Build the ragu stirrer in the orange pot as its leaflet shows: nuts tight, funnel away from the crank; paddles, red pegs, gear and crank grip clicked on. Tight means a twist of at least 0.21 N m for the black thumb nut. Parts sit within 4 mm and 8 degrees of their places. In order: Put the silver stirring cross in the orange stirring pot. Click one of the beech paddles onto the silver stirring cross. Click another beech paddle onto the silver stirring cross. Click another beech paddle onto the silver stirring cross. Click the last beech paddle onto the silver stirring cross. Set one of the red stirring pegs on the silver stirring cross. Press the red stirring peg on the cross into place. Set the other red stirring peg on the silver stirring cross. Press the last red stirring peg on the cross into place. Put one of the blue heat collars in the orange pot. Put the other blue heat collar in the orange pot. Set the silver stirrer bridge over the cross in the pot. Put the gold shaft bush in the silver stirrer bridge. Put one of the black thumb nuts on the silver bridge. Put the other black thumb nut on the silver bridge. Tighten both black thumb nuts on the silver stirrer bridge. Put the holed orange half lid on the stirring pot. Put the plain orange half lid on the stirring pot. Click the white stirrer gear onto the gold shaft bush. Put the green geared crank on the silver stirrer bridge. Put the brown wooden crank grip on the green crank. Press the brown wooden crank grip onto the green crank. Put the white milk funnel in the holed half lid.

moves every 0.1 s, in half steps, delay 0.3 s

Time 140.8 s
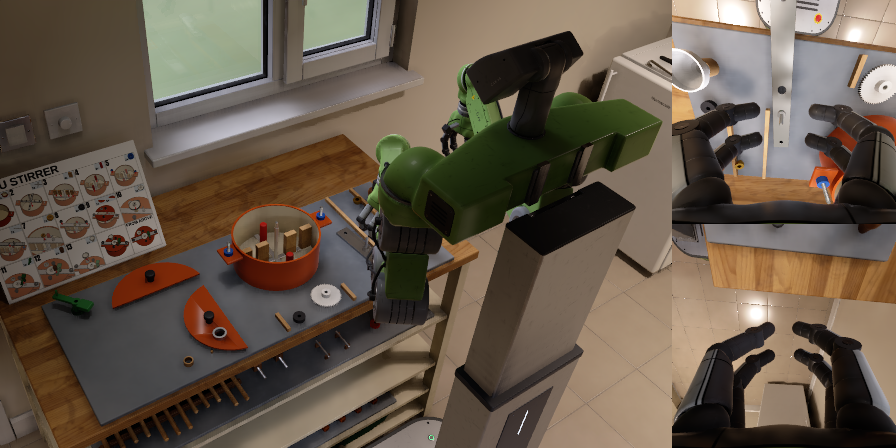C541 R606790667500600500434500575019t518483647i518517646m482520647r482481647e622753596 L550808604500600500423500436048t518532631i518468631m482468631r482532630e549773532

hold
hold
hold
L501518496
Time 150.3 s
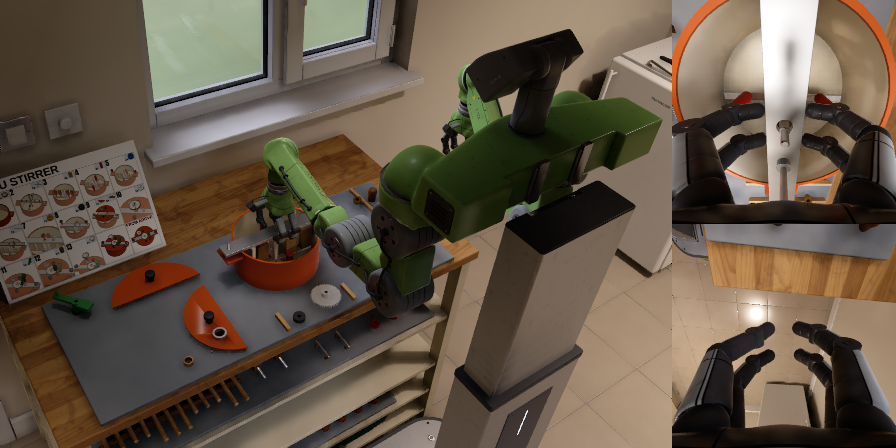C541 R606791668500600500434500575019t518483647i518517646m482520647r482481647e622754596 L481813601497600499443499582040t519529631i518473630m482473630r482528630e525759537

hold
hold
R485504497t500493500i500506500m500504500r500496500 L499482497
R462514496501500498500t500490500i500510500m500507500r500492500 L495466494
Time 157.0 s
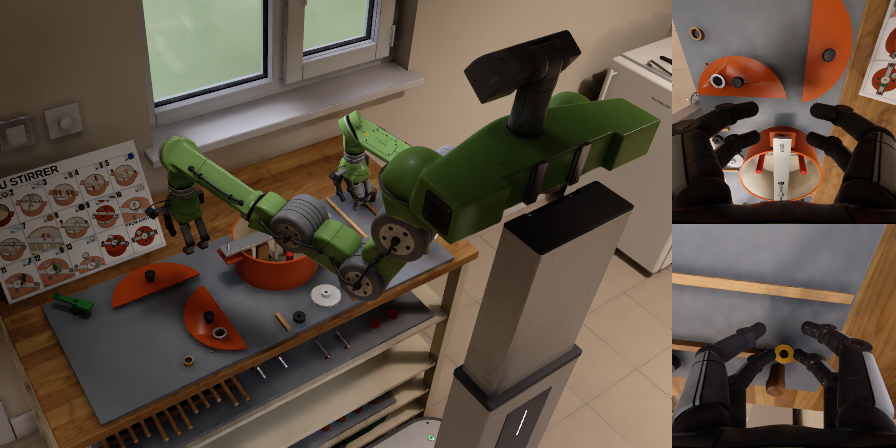C541 R535831664507600500433505574038t518473647i518527646m482518647r482482647e583759608 L430791566500600500443500582051t518534633i518466633m482465634r482534633e497742530

R423422433495486507500
R417424424494484505500
R417424419493486507500
R421426417493486507500
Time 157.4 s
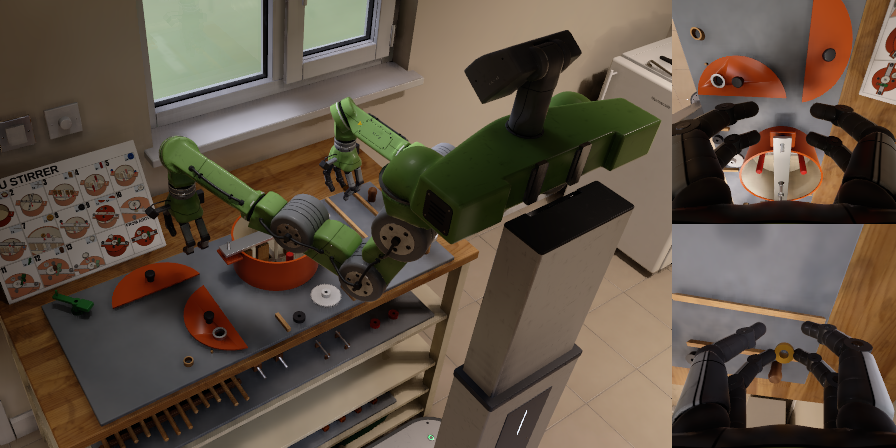C541 R524816656504600499429503570038t518473647i518527646m482518647r482482647e580756605 L430791566500600500443500582051t518534633i518466633m482465634r482534633e497742530

R426428413493484507500
R429434405493484507500
R431442399493484507500
R432454393492484509500
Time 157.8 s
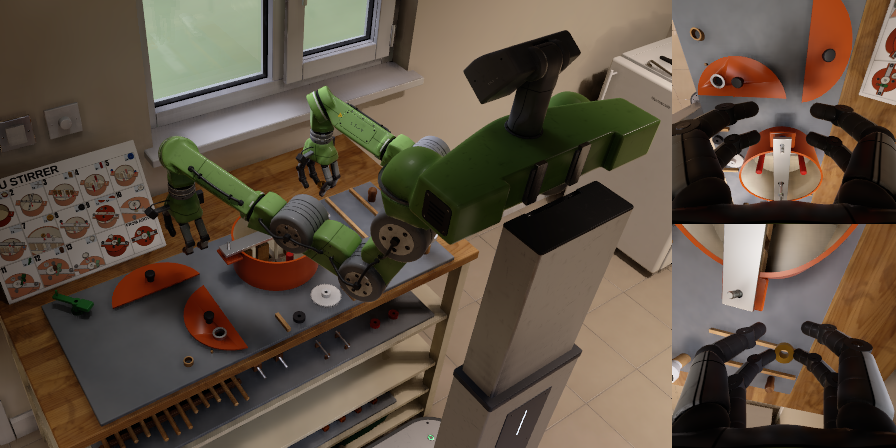C541 R505800638500600495421503561038t518473647i518527646m482518647r482482647e571747599 L430791566500600500443500582051t518534633i518466633m482465634r482534633e497742530

R436468391492482509500
R444494394493484507500
R455518406494486505500
R472530435494492505500
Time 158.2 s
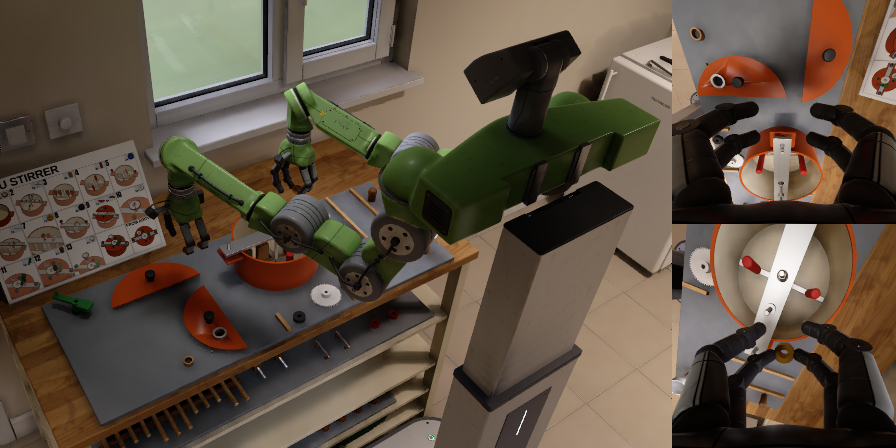C541 R489789616495599489414501551038t518473647i518527646m482518647r482482647e563741591 L430791566500600500443500582051t518534633i518466633m482465634r482534633e497742530

R488528465497496505500
R499518487
hold
hold
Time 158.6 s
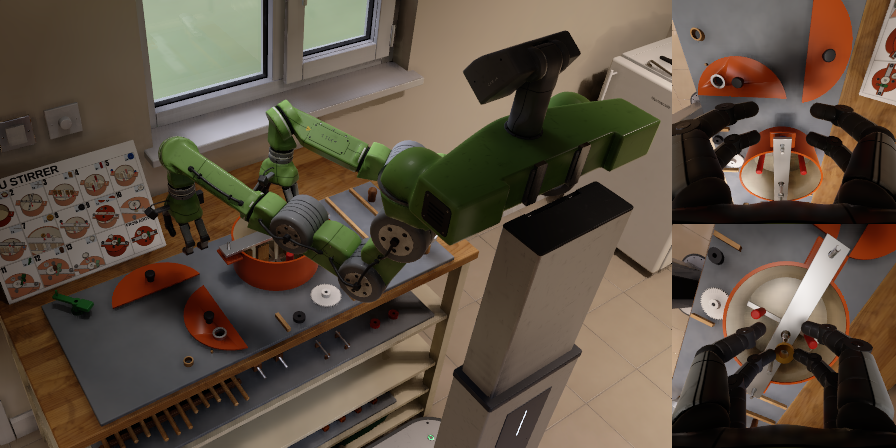C541 R480793598493599485410501543038t518473647i518527646m482518647r482482647e557741583 L430791566500600500443500582051t518534633i518466633m482465634r482534633e498742530

hold
hold
hold
R504498501
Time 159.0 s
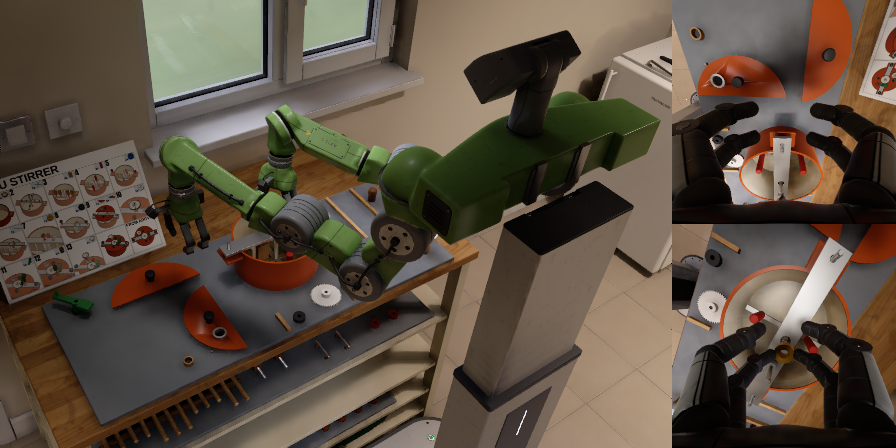C541 R480794597492598484409500542038t518473647i518527646m482518647r482482647e557743583 L430791566500600500443500582051t518534633i518466633m482465634r482534633e498742530

hold
hold
hold
hold
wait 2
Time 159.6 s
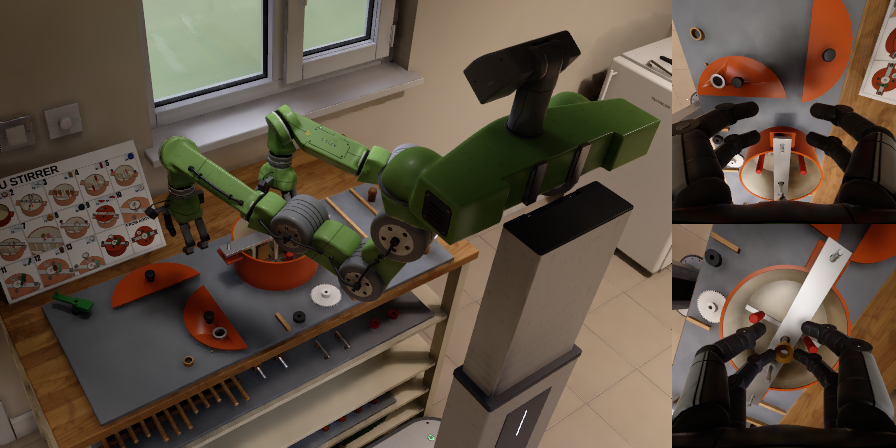C541 R479794597492598484409500542038t518473647i518527646m482518647r482482647e557743583 L430791566500600500443500582051t518534633i518466633m482465634r482534633e498742530

R503506502495500497500
R502514504491500492500
R502514504
R504516501497500498500
R506524499
R504528498
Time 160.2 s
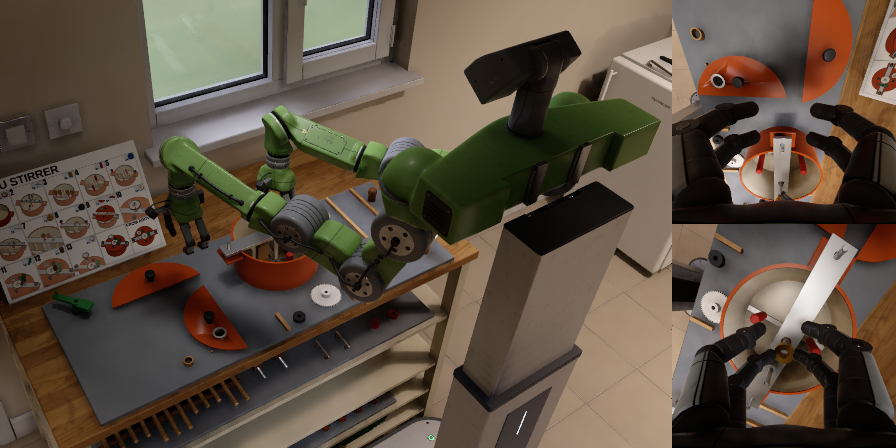C541 R479797598496598481409505542038t518473647i518527646m482518647r482482647e555740584 L430791566500600500443500582051t518534633i518466633m482465634r482534633e498742530

R506526499
R506518499
R504514501
R504510498e499494502
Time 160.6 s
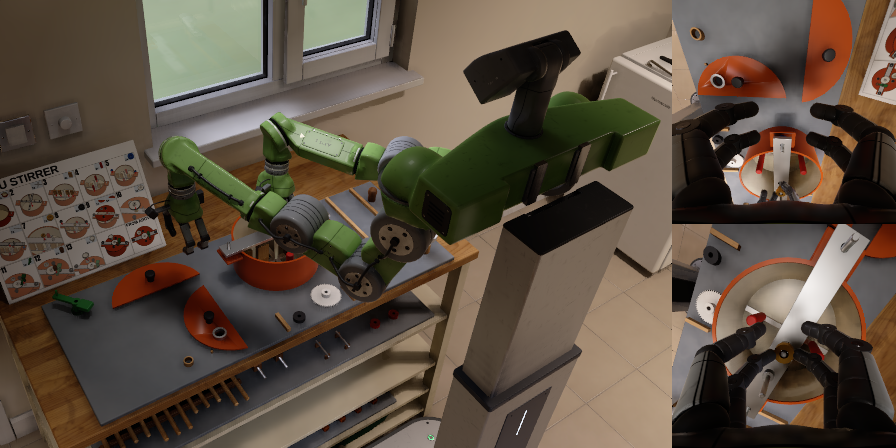C541 R479802598497598480409506542038t518473647i518527646m482518647r482482647e555740585 L430791566500600500443500582051t518534633i518466633m482465634r482534633e498742530

Re500494500
R507502497m500498500r500503499
Rm500497500r500505498
Rm500496500r500507497
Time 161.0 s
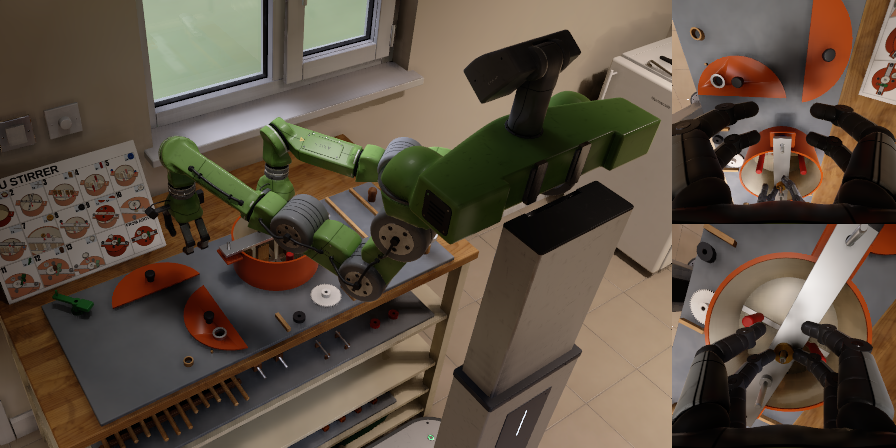C541 R479805598497598480409506542038t518473647i518527646m482517647r482482647e554740585 L430791566500600500443500582051t518534633i518466633m482465634r482534633e498742530

Rm500495499r500510495
Rm500494499r500513495
Rm500493498r500515494
Rm500492498r500517495
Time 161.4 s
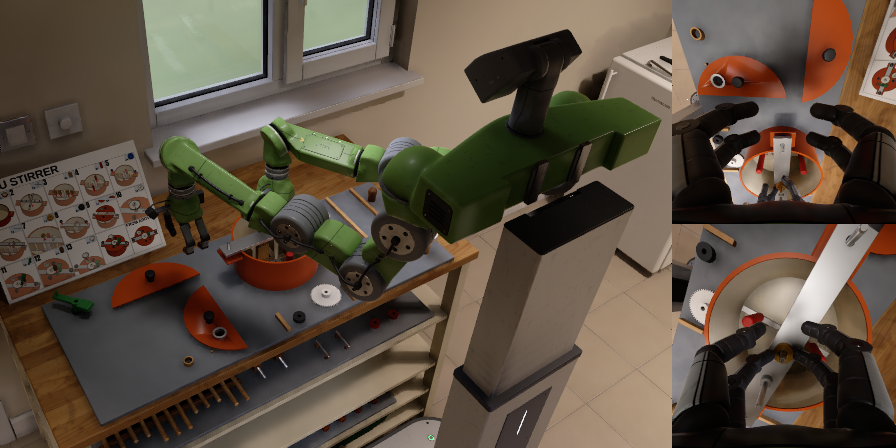C541 R479805598497598480409505542038t518473647i518527646m482517647r482481647e555740585 L430791566500600500443500582051t518534633i518466633m482465634r482534633e498742530

Rm500491497r500516495
R506500499m500490497r500515496
R506498499m500489497r500515496
Rm500488496
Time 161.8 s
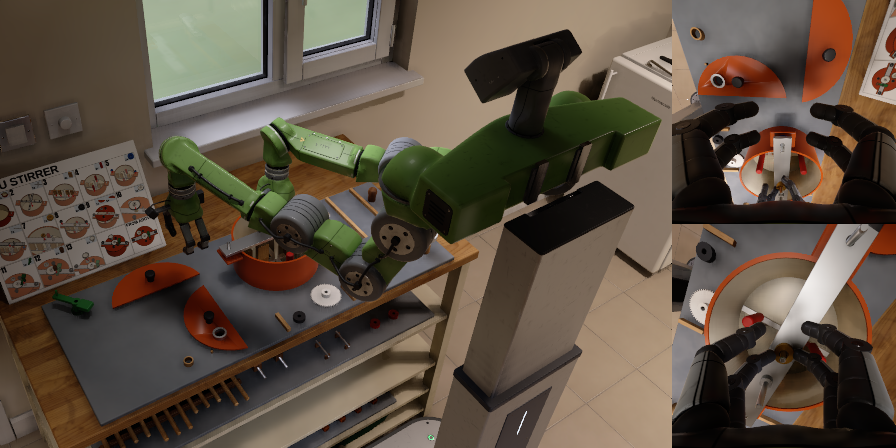C541 R479805598497598480410505542038t518473647i518527646m482518647r482482646e555740585 L430791566500600500443500582051t518534633i518466633m482465634r482534633e497742530

Rm500486496r500516495
Rm500485495r500517494
Rm500484495r500518493
Rm500501498r500503497
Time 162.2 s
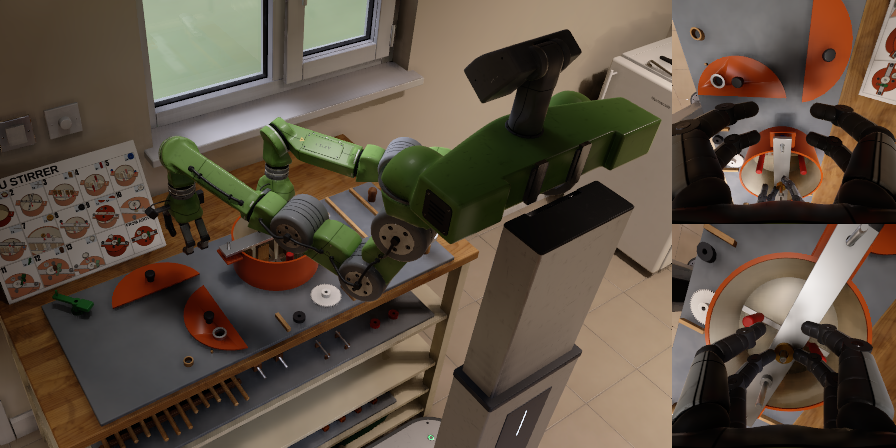C541 R479805598497598480410506542038t518473647i518527646m482518647r482482647e554740585 L430791566500600500443500582051t518534633i518466633m482465634r482534633e497742530

Rm500509498r500495498
Rr500492498
R504496498m500511499r500488500
Rm500506501r500491501
Rm500502501r500496501
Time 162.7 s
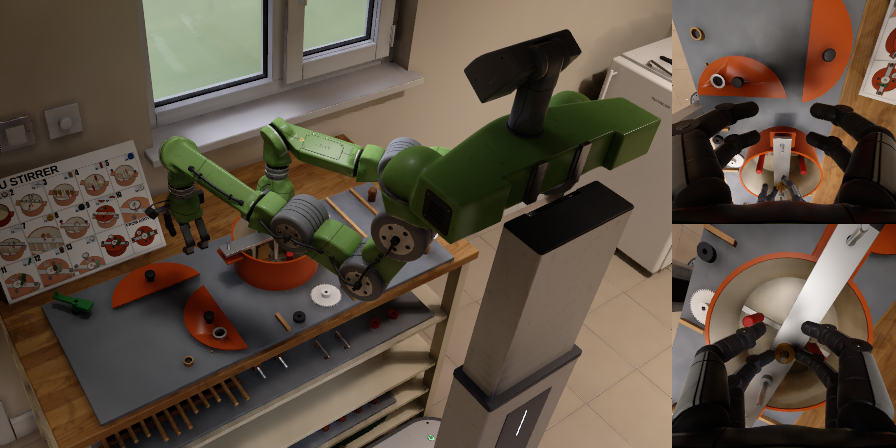C541 R479805598497598480410506542038t518473647i518527646m482522645r482480646e555740585 L430791566500600500443500582051t518534633i518466633m482465634r482534633e498742530

Rm500499501r500500501
hold
hold
Rr500501500
hold
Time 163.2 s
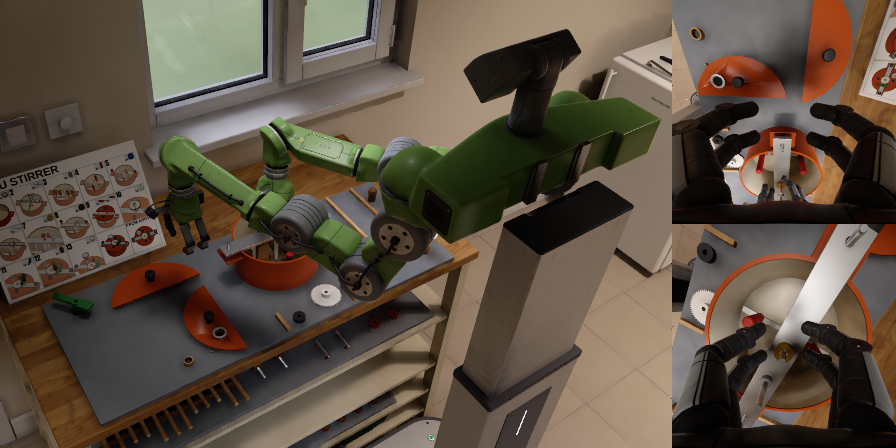C541 R479805598497598480409506542038t518473647i518527646m482529646r482471647e554740585 L430791566500600500443500582051t518534633i518466633m482465634r482534633e498742530

hold
hold
hold
R508496498
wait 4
R506482499t500497500i500503500m500502500r500498500
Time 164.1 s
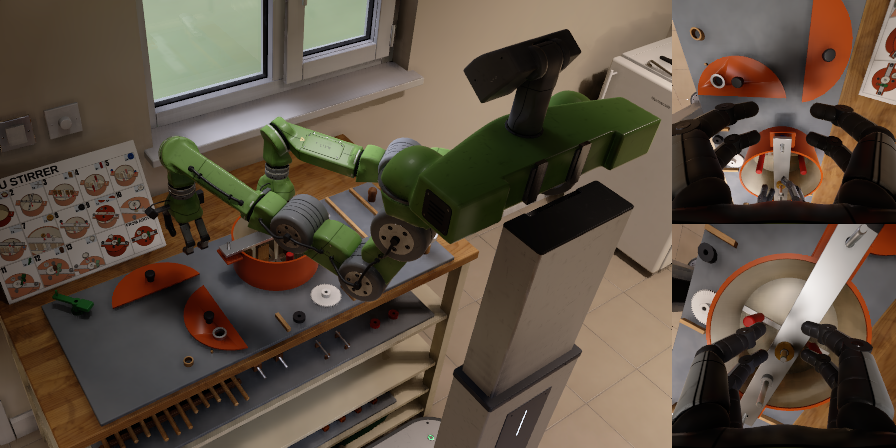C541 R479805598497598480410506542038t518473647i518527646m482528646r482472647e555740585 L430791566500600500443500582051t518534633i518466633m482465634r482534633e498742530

R507460500502498501500
R517438504502490501500
R532426510502478501500
R559438521503454499500
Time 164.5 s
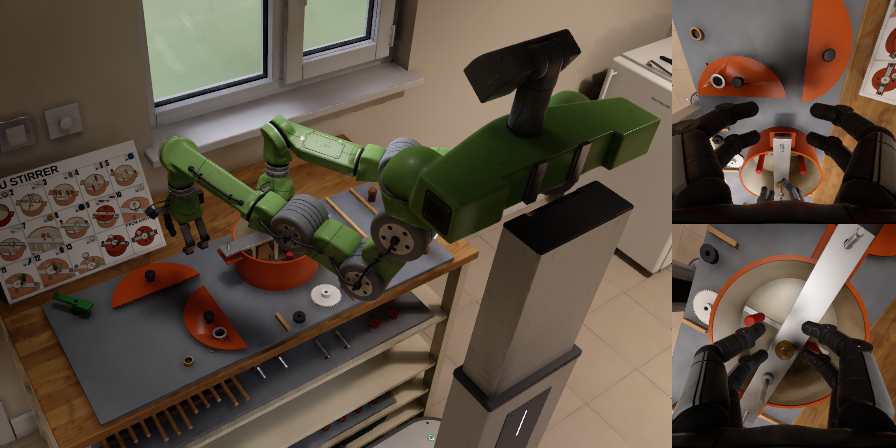C541 R479802598497598480409506542041t518471647i518528646m482529646r482471647e555740585 L430791566500600500443500582051t518534633i518466633m482465634r482534633e498742530

R584460533504430498500
R600482542506414499500
R609496546506406499500
R612512545506404499500e564506498
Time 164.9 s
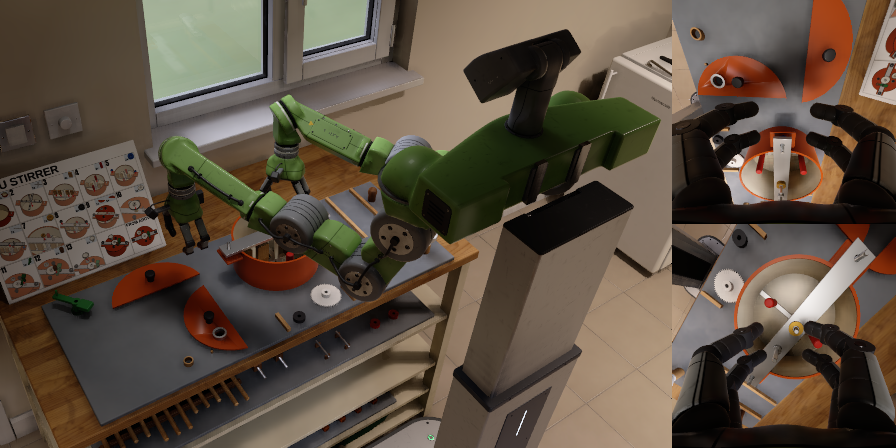C541 R488789601500598482402504518044t518470647i518530646m482530646r482470647e559739585 L430791566500600500443500582051t518534633i518466633m482465634r482534633e498742530

R610524544504404501500
R612536545504404501500e576536491
R614542546503404502500
R611542547503404502500e581538488
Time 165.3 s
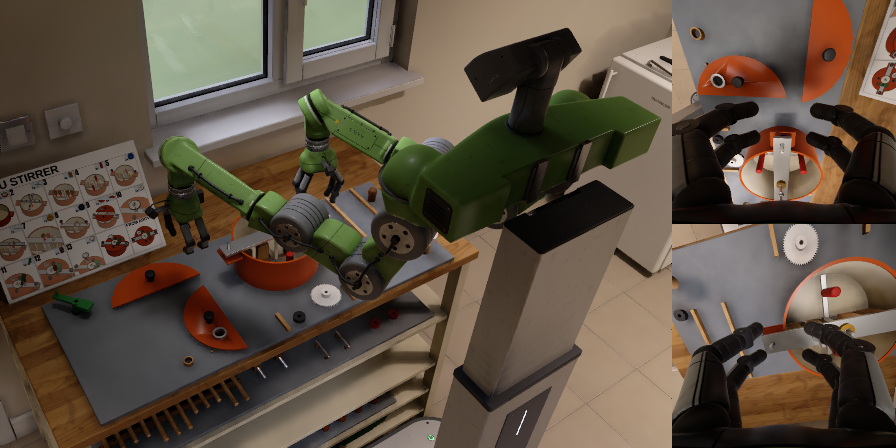C541 R510790612508599490412502452044t518470647i518530646m482530646r482470647e573739585 L430791566500600500443500582051t518534633i518466633m482465634r482534633e497742530

R611542547502402504500
R613544548501402503500
R613542548501404503500
R613544548499404504500
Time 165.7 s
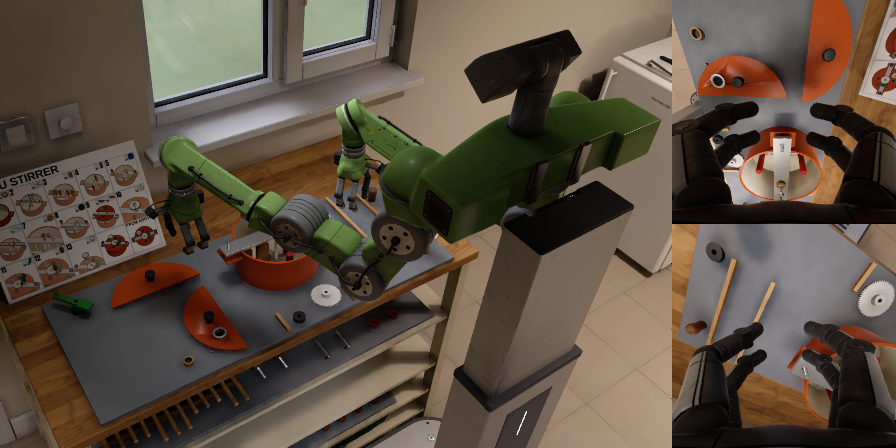C541 R534798622507600499466502406044t518470647i518530646m482530646r482470647e591748582 L430791566500600500443500582051t518534633i518466633m482465634r482534633e497742530

R613544548498404503500
R609542546496408502500
R600544542496414502500
R578552531497434501500
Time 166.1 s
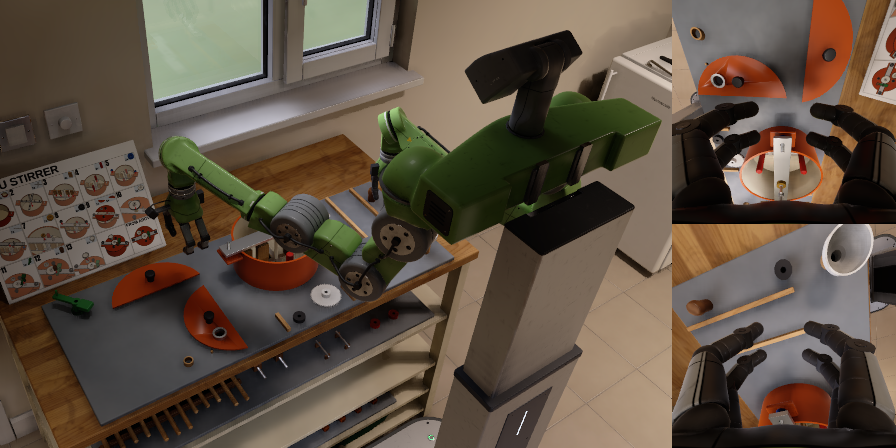C541 R557807633502600502537501407044t518470647i518530646m482530646r482470647e609755578 L430791566500600500443500582051t518534633i518466633m482465634r482534633e497742530

R551558521498456499500
R525552510500478500500
R509542501
R503524499
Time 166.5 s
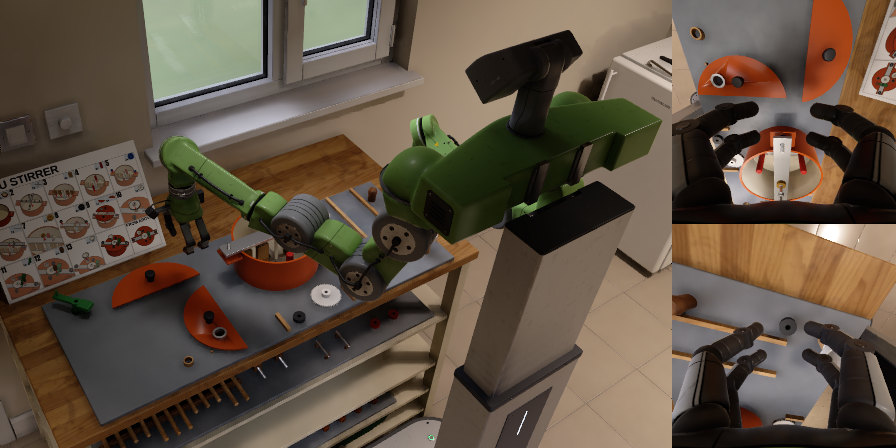C541 R576818641500600500580500441044t518470647i518530646m482530646r482470647e618760577 L430791566500600500443500582051t518534633i518466633m482465634r482534633e497742530

hold
hold
hold
hold
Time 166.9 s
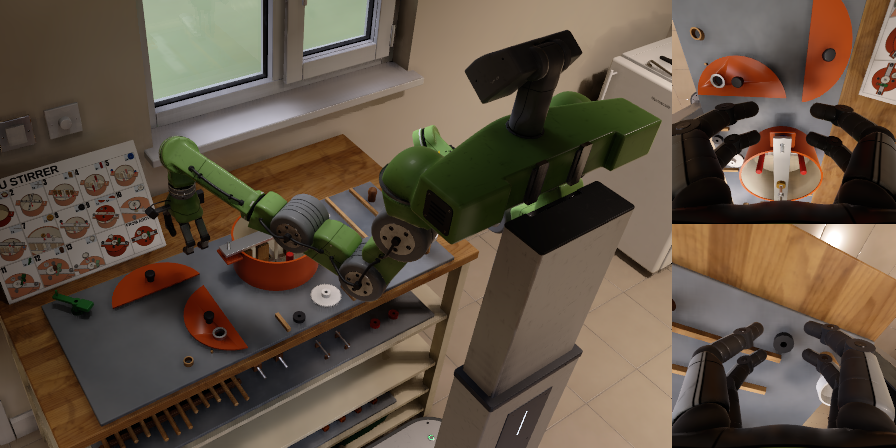C541 R578826642500600500584500446044t518470647i518530646m482530646r482470647e619763577 L430791566500600500443500582051t518534633i518466633m482465634r482534633e497742530

hold
R501500498500498500500
R500500500
R500500500
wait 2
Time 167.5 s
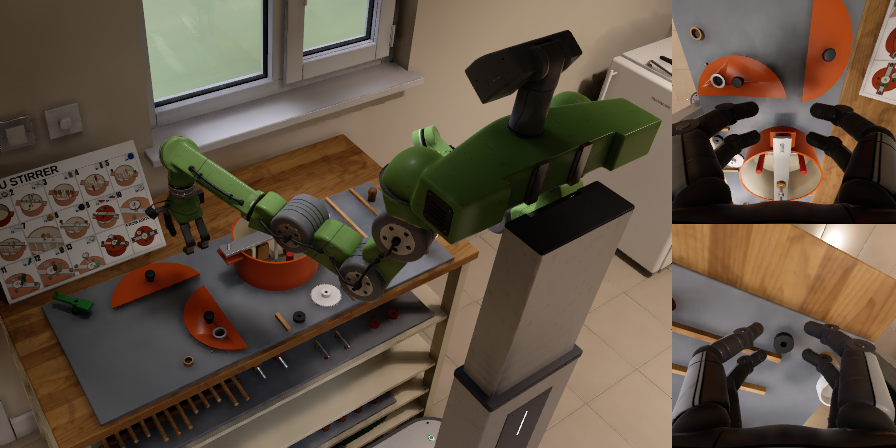C541 R577826642500600500584500446044t518470647i518530646m482530646r482470647e619763576 L430791566500600500443500582051t518534633i518466633m482465634r482534633e497742530

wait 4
R502514497
R502530497
R502536497
R501532498
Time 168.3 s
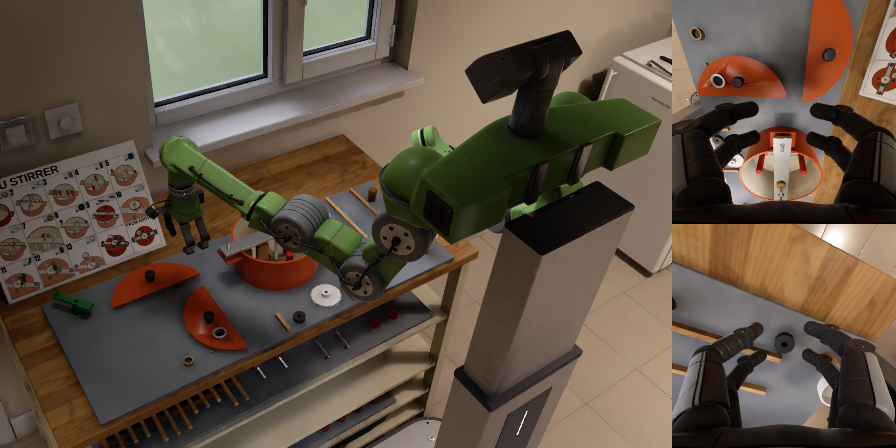C541 R577826642500600500584500446044t518470647i518530646m482530646r482470647e619764577 L430791566500600500443500582051t518534633i518466633m482465634r482534633e497742530

R503520499
R503506499
hold
hold
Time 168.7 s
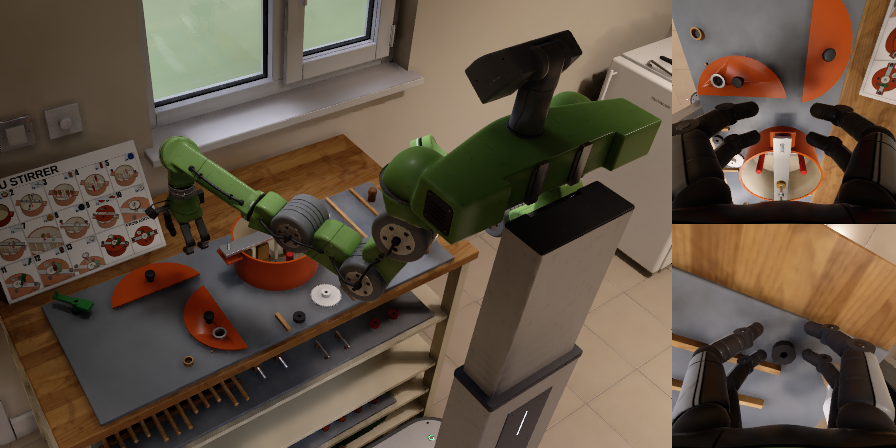C541 R577834642500600499584500446044t518470647i518530646m482530646r482470647e619766577 L430791566500600500443500582051t518534633i518466633m482465634r482534633e497742530

Rm500488500r500512500
hold
hold
hold
Rm500493500r500507499
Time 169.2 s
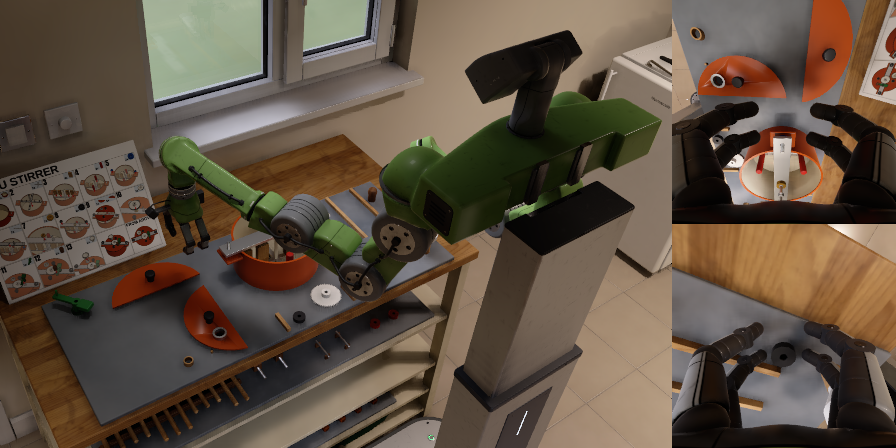C541 R577834642500600500584500446044t518470647i518530646m482528646r482472647e619767576 L430791566500600500443500582051t518534633i518466633m482465634r482534633e497742530

Rm500490499r500510497
Rm500487498r500512496
Rm500485496r500514495
Rm500483494r500516494
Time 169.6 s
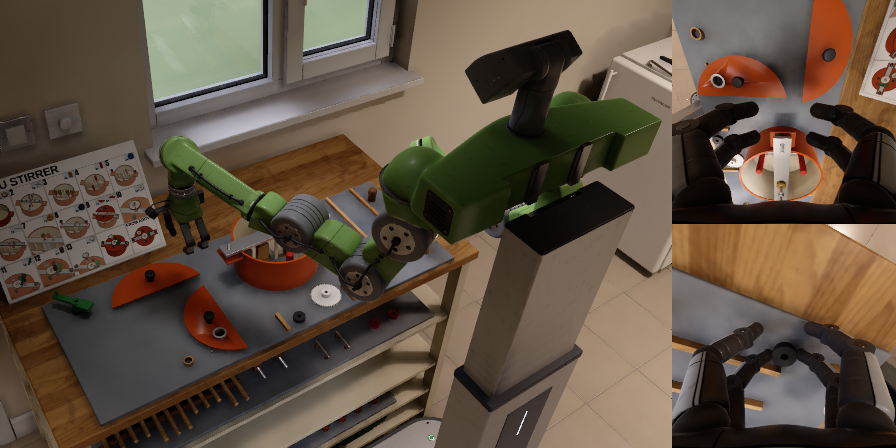C541 R577834642500600500584500446044t518470647i518530646m482521648r482479648e619767576 L430791566500600500443500582051t518534633i518466633m482465634r482534633e497742530

Rr500517494
hold
hold
R503482499e500508500 Le499498502
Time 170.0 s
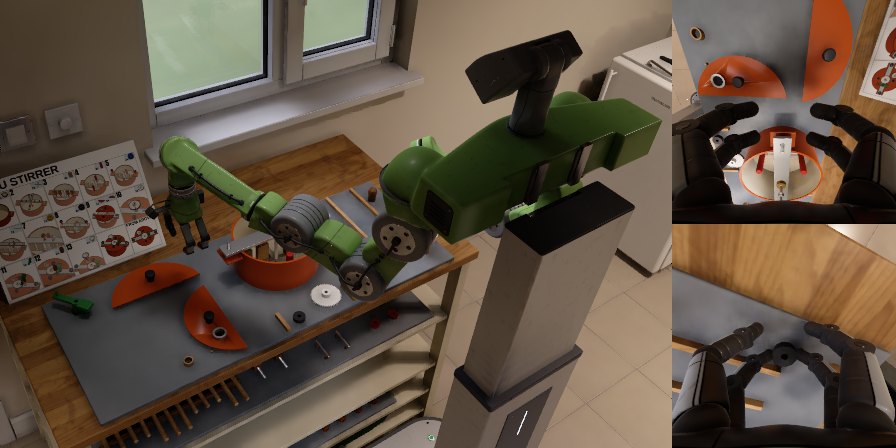C541 R577834642500600500584500446044t518470647i518530646m482520648r482480647e619767576 L430791566500600500443500582051t518534633i518466633m482465634r482534633e497742530

R501462498e499500502
R498432499e497492505
R492412497
R468420490
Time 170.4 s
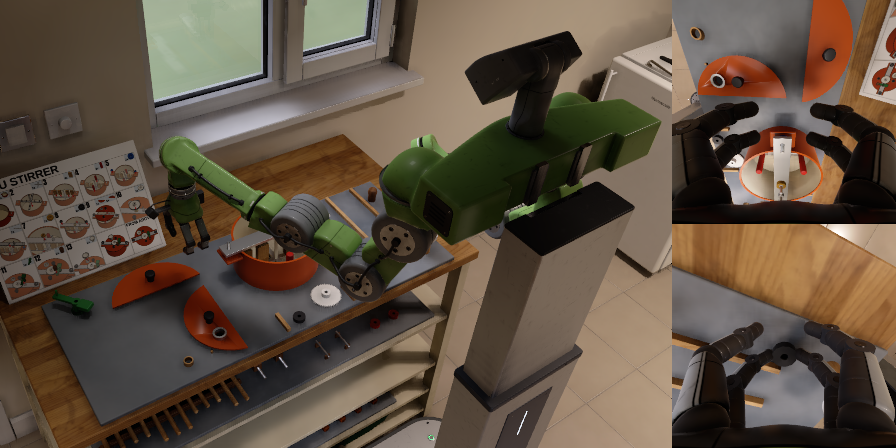C541 R577831642500600500584500446044t518470647i518530646m482520648r482480647e619767576 L430792566500600500443500582051t518534633i518466633m482465634r482534633e497742530

R438434482
R408446476
R387452471
R379454468
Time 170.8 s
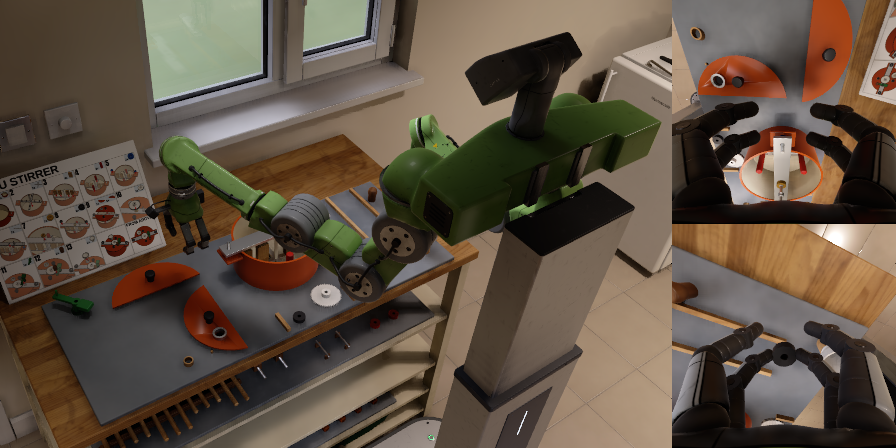C541 R572815640500600500584500446044t518470647i518530646m482520648r482480647e617764577 L430791566500600500443500582051t518534633i518466633m482465634r482534633e497742530

R377454467
R378452465
R380452466
R385462470
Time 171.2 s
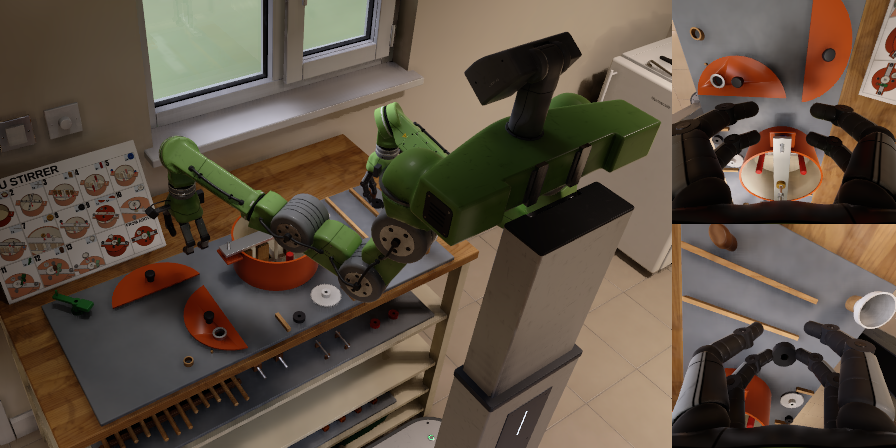C541 R547805634501600500584499446044t518470647i518530646m482520648r482480647e605758582 L430791566500600500443500582051t518534633i518466633m482465634r482534633e497742530

R395474472501502503500
R427494479
R459508489
R485510494
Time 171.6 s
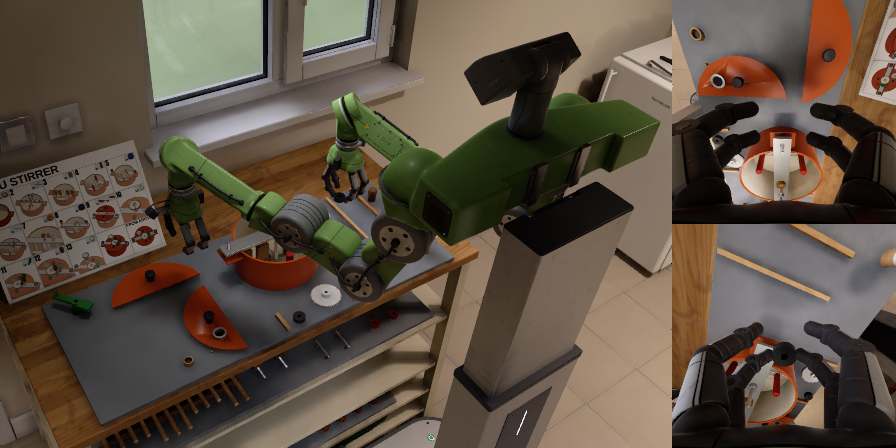C541 R521796627501600500584499446044t518470647i518530646m482520648r482480647e587750587 L430791566500600500443500582051t518534633i518466633m482465634r482534633e497742530

hold
R504500501
hold
hold
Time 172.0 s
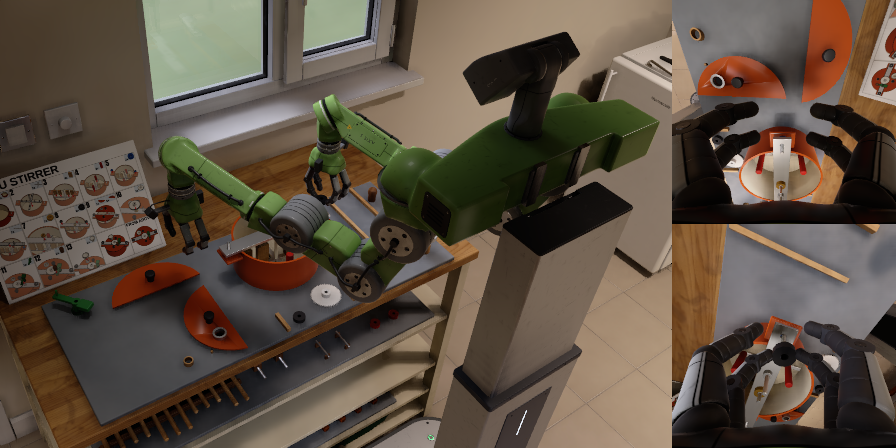C541 R512797625501600500584499446044t518470647i518530646m482520648r482480647e579748587 L430791566500600500443500582051t518534633i518466633m482465634r482534633e498742530

hold
hold
hold
hold
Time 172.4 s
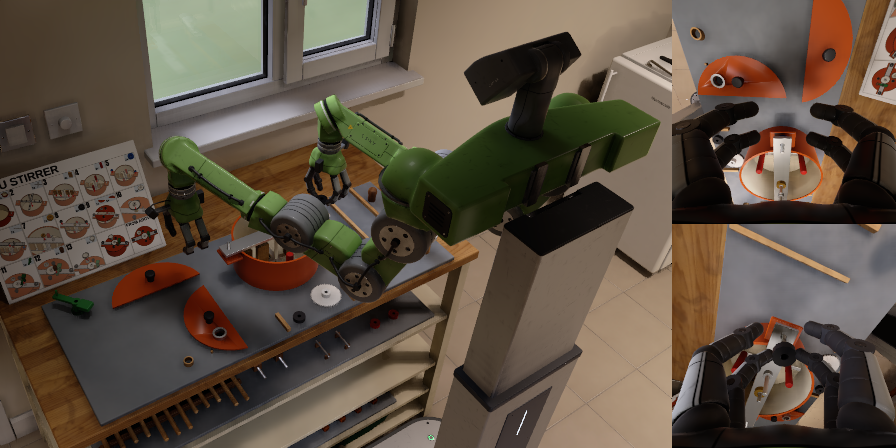C541 R512797625500600500584500446044t518470647i518530646m482520648r482480647e579749587 L430791566500600500443500582051t518534633i518466633m482465634r482534633e497742530

hold
R506498499
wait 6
R503508499498500499500
R502518501495500497500
R502524501
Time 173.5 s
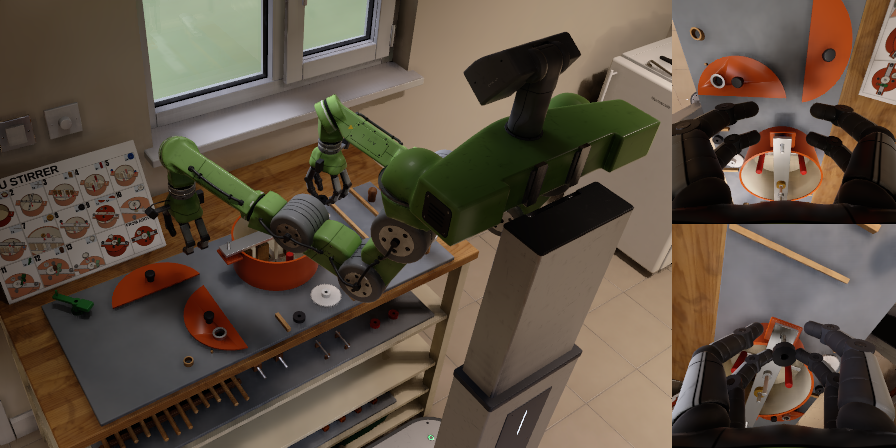C541 R512797625500600500584500446044t518470647i518530646m482520648r482480647e579749587 L430791566500600500443500582051t518534633i518466633m482465634r482534633e497742530

R502524501
R503522499
R504514498
R504508498
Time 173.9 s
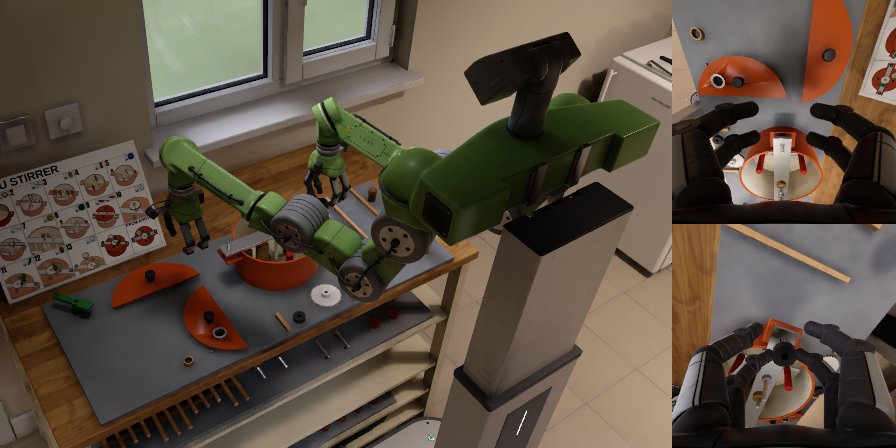C541 R512800625502600498584497446044t518470647i518530646m482520648r482480647e578749588 L430791566500600500443500582051t518534633i518466633m482465634r482534633e497742530

hold
hold
Rm500509500r500491500
Rm500512500r500488500
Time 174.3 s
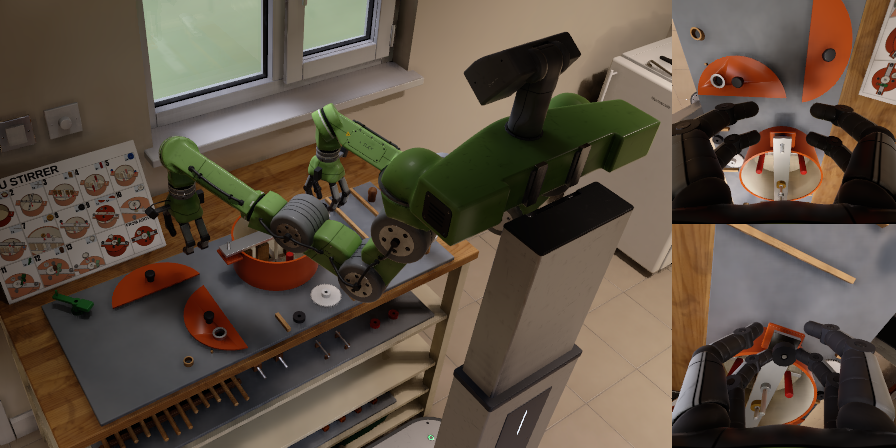C541 R512804625502600498584497446044t518470647i518530646m482520648r482480647e578752588 L430791566500600500443500582051t518534633i518466633m482465634r482534633e497742530

Rm500512500
Rm500509500r500491500
Rm500501499r500499499
Rm500498499
Rm500497499r500503500
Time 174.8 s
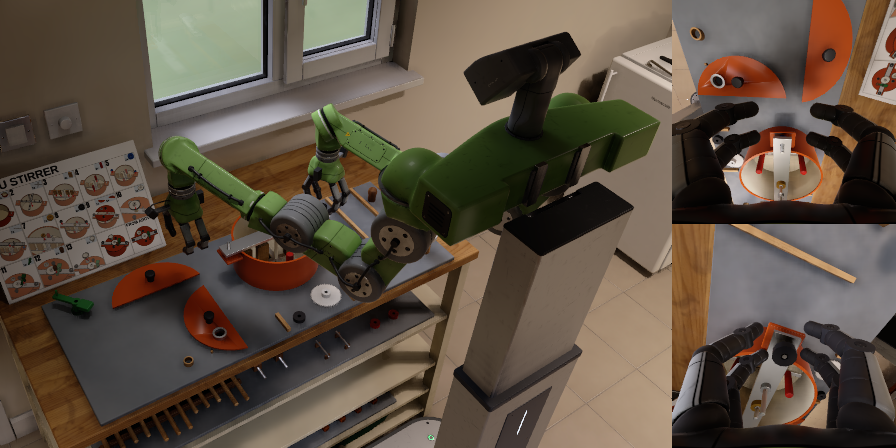C541 R512804625502600498584497446044t518470647i518530646m482530648r482470647e578752588 L430791566500600500443500582051t518534633i518466633m482465634r482534633e497742530

Rr500502500
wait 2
Lt500502502i500498502m500499502r500502502
Lt500509507i500489508m500490508r500511508
Lt500525513i500475513m500476513r500525513
Lt500534511i500469511m500469511r500531511
Lt500524506i500473505m500473505r500527505
